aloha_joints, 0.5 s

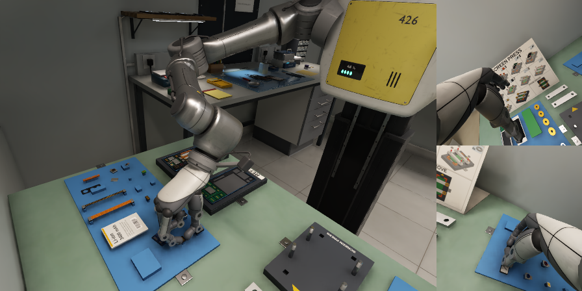R joints 60 40 -67 92 -145 63 -99, 664 -55 817, 5 19 -98, 100 -8 3, 0, tips 18 41 122, 19 61 124, 7 47 75, -11 44 67. L joints 53 77 -36 132 64 -86 64, 589 306 1111, 0 0 -100, -100 0 0, 104, tips 9 10 133, 25 -112 135, 7 -113 135, -11 -113 131. Torso joints 721. Base. Camera 850 219 1229, -60 -63 -50, -75 65 7
[0.923, 1.339, -0.622, 2.298, 1.122, -1.496, 1.113, 1.00, 0.009, 0.010, 0.133, 0.025, -0.112, 0.135, 0.007, -0.113, 0.135, -0.011, -0.113, 0.131, 1.045, 0.691, -1.174, 1.613, -2.536, 1.096, -1.728, 0.00, 0.018, 0.041, 0.122, 0.019, 0.061, 0.124, 0.007, 0.047, 0.075, -0.011, 0.044, 0.067, 0.721, 0.000, 0.000, 0.000]

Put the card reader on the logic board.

[0.923, 1.340, -0.621, 2.299, 1.121, -1.496, 1.113, 1.00, 0.009, 0.010, 0.133, 0.025, -0.112, 0.135, 0.007, -0.113, 0.135, -0.011, -0.113, 0.131, 1.050, 0.715, -1.169, 1.655, -2.525, 1.117, -1.720, 0.00, 0.019, 0.046, 0.120, 0.020, 0.056, 0.121, 0.007, 0.047, 0.070, -0.011, 0.045, 0.062, 0.721, 0.000, 0.000, 0.000]
